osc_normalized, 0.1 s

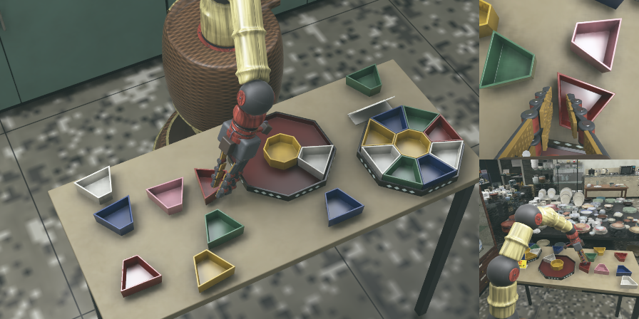R 573 -371 847, -1 -37 -93, -99 -11 5, 22. Camera 1572 -971 2439, -51 34 -79, 56 83 -1

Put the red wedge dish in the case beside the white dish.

[0.000, -0.008, -0.013, 0.000, 0.000, 0.000, 0.67]
